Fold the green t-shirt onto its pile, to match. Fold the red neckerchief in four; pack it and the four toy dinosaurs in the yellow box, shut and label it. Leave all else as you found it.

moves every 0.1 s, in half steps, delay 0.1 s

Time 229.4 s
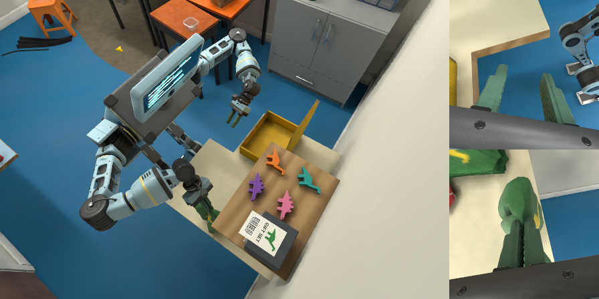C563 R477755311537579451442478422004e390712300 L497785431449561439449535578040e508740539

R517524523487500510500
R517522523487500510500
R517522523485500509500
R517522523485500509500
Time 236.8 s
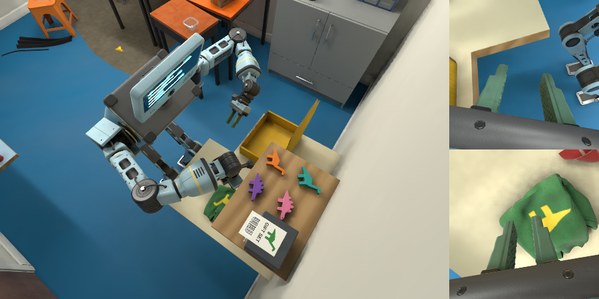C563 R496770340501600500557500418020e423719313 L497785431449561439449535578040e508740539

R455528434500478500497
R453528433500476500500
R457528438500474500500
R465528447500474500500
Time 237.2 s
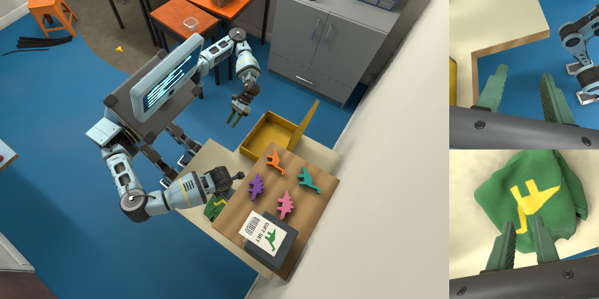C563 R486776327501600500570500429022e411722305 L497785431449561439449535578040e507740539

R470528457499476502500
R478526470499476502500
R486524479500476500505
R491526488500486500500
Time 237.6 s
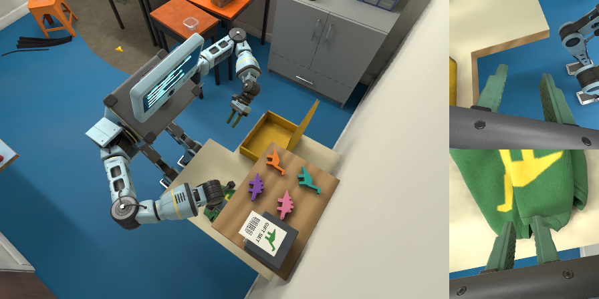C563 R480782318500600500584500446027e405726301 L497785431449561439449535578040e507740539

R496526495500496500497
R498524499
R498522499
R498522499
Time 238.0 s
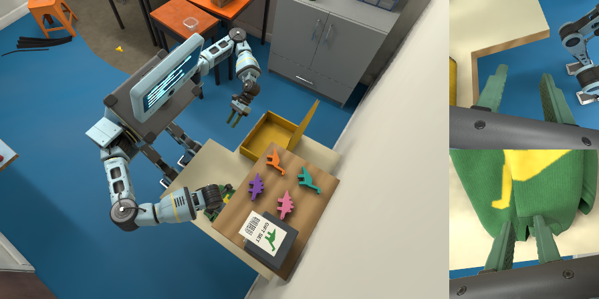C563 R480787317500600500585500447024e405729301 L497785431449561439449535578040e508740539

R498522499
R498522499
R500522497
R501516498
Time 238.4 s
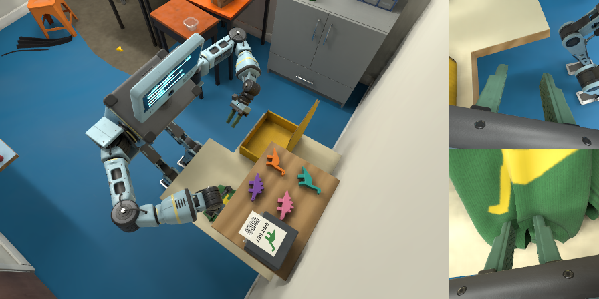C563 R479792317500600500585500447024e405731300 L497785431449561439449535578040e508740539

R500510500
R500506500
hold
hold
